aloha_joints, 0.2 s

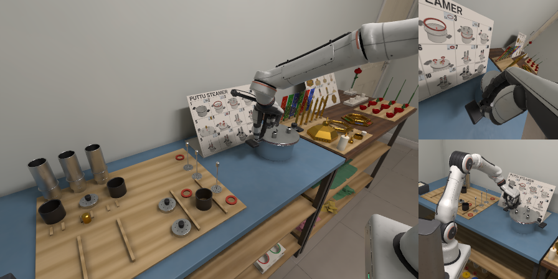R joints 15 23 97 -61 64 79, 627 -268 134, 2 1 -100, 7 -100 -1, 18, tips 21 46 176, 34 86 178, 9 85 178, -14 60 79, -31 60 72. Torso joints 527. Base. Camera 383 532 571, 46 -73 -50, -84 -54 2
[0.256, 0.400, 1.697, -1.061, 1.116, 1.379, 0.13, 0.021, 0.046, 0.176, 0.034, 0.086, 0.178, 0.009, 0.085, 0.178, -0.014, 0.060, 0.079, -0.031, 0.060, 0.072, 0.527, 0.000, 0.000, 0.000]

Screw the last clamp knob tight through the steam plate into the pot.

[0.227, 0.552, 1.464, -1.114, 1.522, 1.491, 0.03, 0.022, 0.052, 0.174, 0.033, 0.082, 0.177, 0.009, 0.081, 0.176, -0.014, 0.060, 0.080, -0.030, 0.059, 0.072, 0.527, 0.000, 0.000, 0.000]
